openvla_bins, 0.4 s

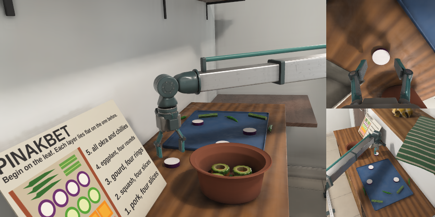R 26 146 969, 8 96 26, 92 -17 36, 70. Base. Camera 447, -8 -96 -26

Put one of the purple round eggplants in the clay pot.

130 150 134 128 128 128 186 128 128 128
